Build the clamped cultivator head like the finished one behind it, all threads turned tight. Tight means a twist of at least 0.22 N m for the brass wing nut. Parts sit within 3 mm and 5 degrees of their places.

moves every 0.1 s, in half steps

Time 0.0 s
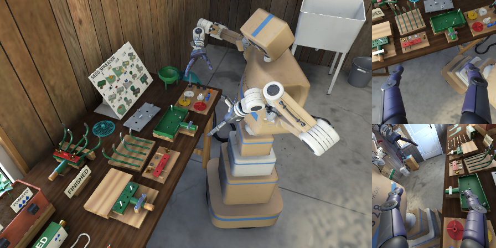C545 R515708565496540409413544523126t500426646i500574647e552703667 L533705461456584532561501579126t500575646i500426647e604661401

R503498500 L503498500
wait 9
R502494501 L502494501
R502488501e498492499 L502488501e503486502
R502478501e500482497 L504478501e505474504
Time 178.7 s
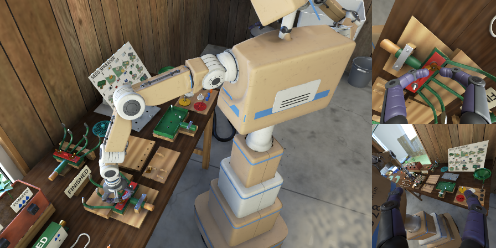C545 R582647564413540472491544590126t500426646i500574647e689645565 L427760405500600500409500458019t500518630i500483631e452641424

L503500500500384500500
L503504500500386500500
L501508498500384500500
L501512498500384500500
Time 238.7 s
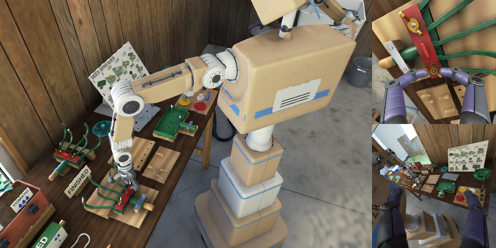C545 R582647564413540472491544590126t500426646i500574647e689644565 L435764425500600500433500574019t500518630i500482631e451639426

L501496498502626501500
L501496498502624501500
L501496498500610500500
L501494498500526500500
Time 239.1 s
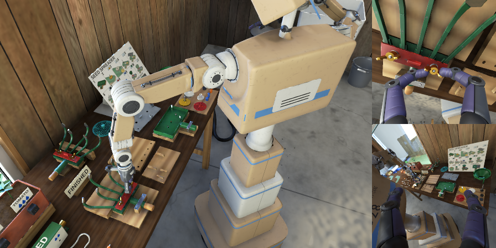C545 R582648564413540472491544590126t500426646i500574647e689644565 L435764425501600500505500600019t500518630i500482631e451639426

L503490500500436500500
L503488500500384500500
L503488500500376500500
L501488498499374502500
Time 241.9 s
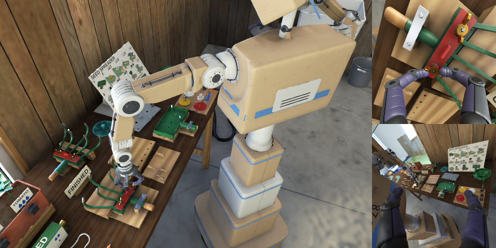C545 R582647564413540472491544590126t500426646i500574647e689644565 L435764425500600500400500491019t500518630i500483630e451639426

L503496500500624500500
L503496500500626500500
L503498500500628500500
L501496498500626500500
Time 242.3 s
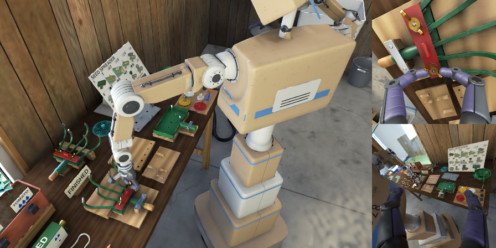C545 R582647564413540472491544590126t500426646i500574647e689644565 L435764425500600500431500572019t500518630i500482631e451639426

L501496498500624500500
L501496498500626500500
L501498498500616500500
L501498498502574501500
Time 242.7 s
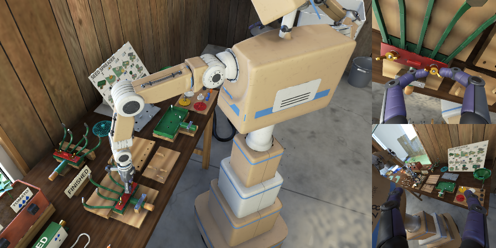C545 R582648564413540472491544590126t500426646i500574647e689644565 L435764425500600500507500600019t500518630i500482631e451639426

L503496500502528501500
L503496500500506500500
hold
Lt500501500
hold
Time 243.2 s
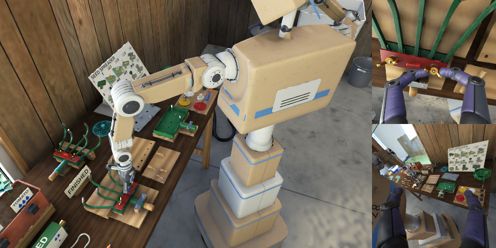C545 R582647564413540472491544590126t500426646i500574647e689644565 L435764425500600500513500599019t500518630i500482631e451639426

L501496498500504500500
L501496498500500500500
L501494498500456500500t500499500
L503490500502406501500
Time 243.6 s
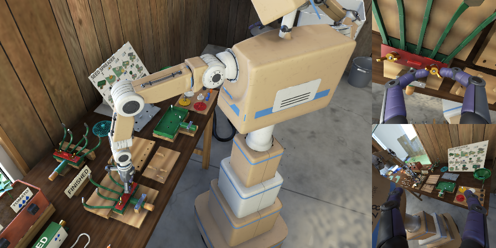C545 R582648564413540472491544590126t500426646i500574647e689644565 L435764425501600500493500600019t500518630i500482630e451639426

L504488498500380500500
L504488498500376500500
L501488498499374502500
L503488500499374502500
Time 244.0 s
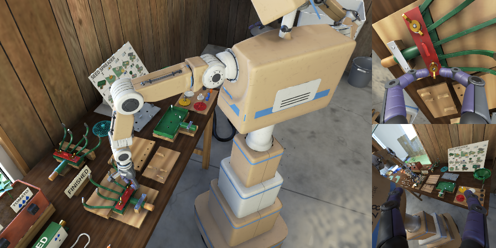C545 R582647564413540472491544590126t500426646i500574647e689644565 L435762425500600500418500558019t500518630i500483630e451637426

L503488500500376500500
L504488498500372500500
L501492498500374500500
L501496498500372500500
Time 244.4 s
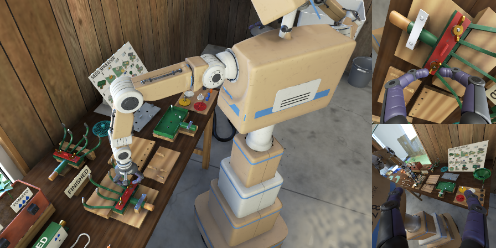C545 R582648564413540472491544590126t500426646i500574647e689644565 L435760425500600500404500472019t500518630i500483630e451635426

L503498500500376500500
L503496500500374500500
L503496500500376500500
L502498497499372502500
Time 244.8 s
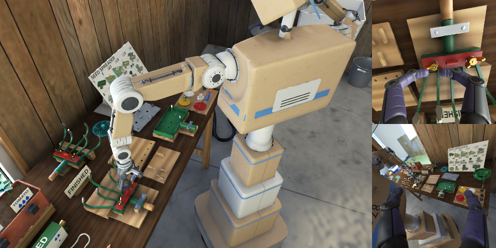C545 R582647564413540472491544590126t500426646i500574647e689644565 L435760425500600500461500408019t500518630i500483630e451635426

L502502497499376502500
L503506500502374501500
L503510500502372501500
L503512500500390500500
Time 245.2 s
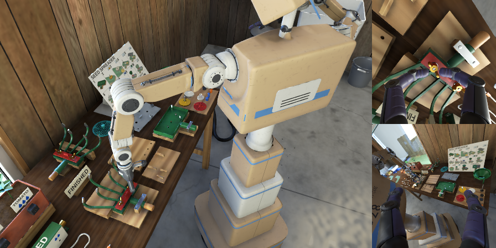C545 R582648564413540472491544590126t500426646i500574647e689644565 L435762425500600500548500412019t500518630i500483630e451637426

L503510500500474500500
L501504498500564500500
L503500500500614500500
L503498500500624500500
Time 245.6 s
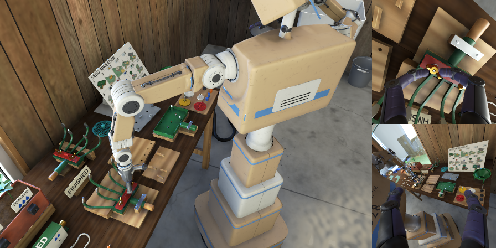C545 R582647564413540472491544590126t500426646i500574647e689644565 L435764425500600500506500400019t500518630i500483630e451639426

L503498500500628500500
L504498498500624500500
L503498500500626500500
L503496500500624500500
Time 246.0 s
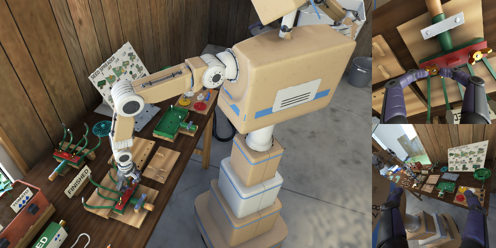C545 R582648564413540472491544590126t500426646i500574647e689644565 L435764425500600500426500432019t500518630i500483630e451639426

L501496498500626500500
L501496498500628500500
L503498500500628500500
L503498500500626500500
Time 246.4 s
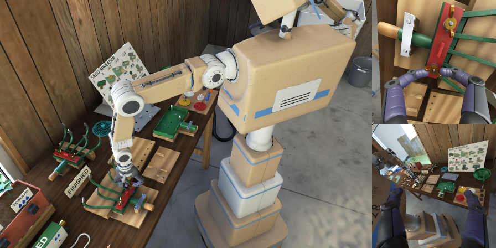C545 R582647564413540472491544590126t500426646i500574647e689644565 L435764425500600500401500516019t500518630i500482631e451639426

L503496500500624500500
L503496500500626500500
L503496500500626500500
L503498500500628500500
